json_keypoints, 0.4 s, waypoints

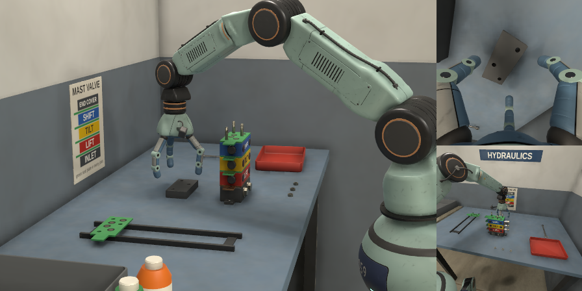R 398 -454 65, 0 0 -100, 92 -40 0, 107, tips 0 -62 147, 53 31 147, -53 31 146. Base. Camera 583 1232 505, -17 -96 -22, -98 17 0
{"arm": {"points": [397.8, -453.5, 184.7, 339.7, -428.5, 64.6, 456.2, -479.4, 64.8], "thumb": [0.0, -61.8, 146.6], "index": [53.3, 31.0, 146.7], "middle": [-53.1, 30.6, 146.5]}, "base": [0.0, 0.0, 0.000]}

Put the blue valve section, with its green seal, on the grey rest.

{"arm": {"points": [362.7, -438.5, 314.1, 304.2, -413.2, 194.2, 420.9, -464.2, 194.1], "thumb": [0.0, -61.9, 146.4], "index": [53.6, 31.2, 146.3], "middle": [-52.9, 31.4, 146.2]}, "base": [-0.1, 0.1, 0.000]}
